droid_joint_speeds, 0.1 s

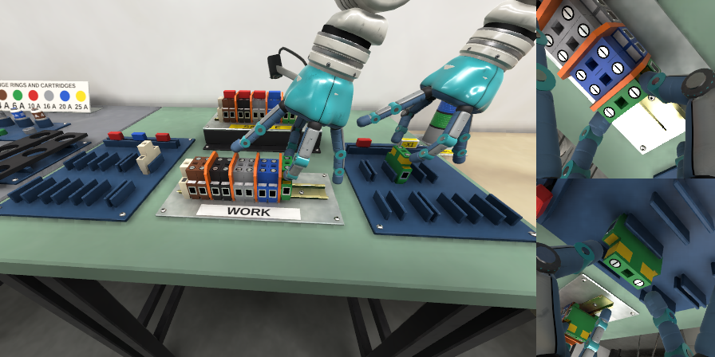R joints 83 57 -90 95 -71 56 44, 485 -179 60, -1 34 -94, -100 -6 -1, 50, tips 0 -32 123, 96 0 109, 0 32 123, -91 0 113. L joints 103 12 -101 77 -74 82 84, 412 12 54, -4 30 -95, 100 7 -2, 33, tips 0 22 121, 80 0 120, 0 -24 122, -79 0 121. Torso joints 454. Base. Head 7 36. Camera 164 11 206, 80 10 -59, 13 -99 0

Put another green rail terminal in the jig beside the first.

[-0.04, -0.04, -0.02, -0.03, -0.03, -0.03, 0.00, 0.74, 0.000, 0.033, -0.015, 0.000, 0.000, 0.000, 0.000, -0.057, -0.025, 0.000, 0.000, 0.000, -0.08, -0.05, -0.05, -0.05, -0.05, -0.06, 0.00, 0.86, 0.000, 0.000, 0.000, 0.000, 0.000, 0.000, 0.000, 0.000, 0.000, 0.000, 0.000, 0.000, 0.000, 0.000, 0.000, 0.00, 0.00, 0.00]
